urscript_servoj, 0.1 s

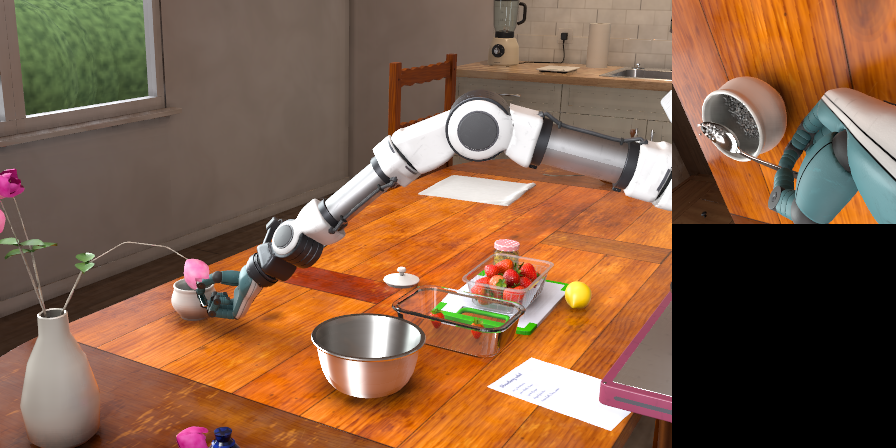R joints -22 69 -2 63 49 -3 111, 1131 225 66, 85 53 -9, 10 -32 -94, 0, tips 18 37 106, 19 51 108, 7 45 62, -10 43 55. Camera 103 1327 643, 52 -81 -28, -84 -54 0
servoj([-0.3912, 1.2002, -0.0266, 1.1046, 0.8531, -0.0609, 1.9288])
rq_move(255)
set_thumb([0.018, 0.037, 0.106])
set_index([0.019, 0.051, 0.108])
set_middle([0.007, 0.045, 0.062])
set_ring([-0.010, 0.043, 0.055])

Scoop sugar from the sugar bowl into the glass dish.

servoj([-0.3961, 1.1927, -0.0380, 1.0914, 0.9276, -0.0029, 1.9856])
rq_move(254)
set_thumb([0.018, 0.042, 0.104])
set_index([0.020, 0.046, 0.106])
